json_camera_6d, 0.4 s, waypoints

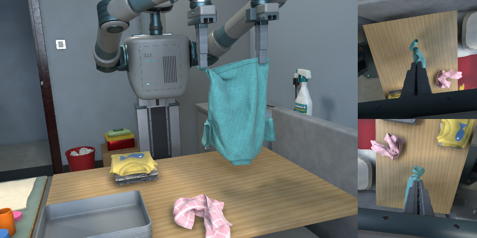R 73 -170 1022, 5 97 22, -26 -20 94, 2. L 263 -189 1060, 6 97 23, 27 20 -94, 3. Base. Camera 478, -5 -97 -23
{"right": {"position": [0.073, -0.170, 1.022], "rotation": [-0.964, 0.109, -0.242, -0.260, -0.204, 0.944], "gripper": 0.002}, "left": {"position": [0.263, -0.189, 1.060], "rotation": [0.962, -0.115, 0.247, 0.266, 0.204, -0.942], "gripper": 0.003}, "base": [0.000, 0.000, 0.000]}

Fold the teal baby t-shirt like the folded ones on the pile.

{"right": {"position": [0.073, -0.169, 1.022], "rotation": [-0.964, 0.109, -0.242, -0.260, -0.204, 0.944], "gripper": 0.006}, "left": {"position": [0.263, -0.190, 1.060], "rotation": [0.962, -0.115, 0.246, 0.266, 0.204, -0.942], "gripper": 0.002}, "base": [0.000, 0.000, 0.000]}
